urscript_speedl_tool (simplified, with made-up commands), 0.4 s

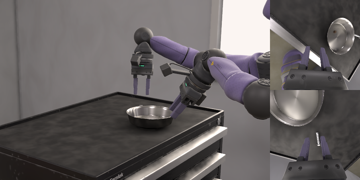R 27 319 1384, -2 98 -19, -99 0 13, 28. L 113 315 1135, -53 82 24, 0 -29 96, 26. Camera 1359, 0 22 98, 100 -2 0

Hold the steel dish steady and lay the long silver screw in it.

right: speedl(in_tool([-0.090, 0.015, 0.030, 0.00, -0.10, -0.05]), a=5)
right: rq_move(150)
left: speedl(in_tool([0.026, 0.081, 0.069, -0.28, 0.35, 0.16]), a=5)
left: rq_move(158)
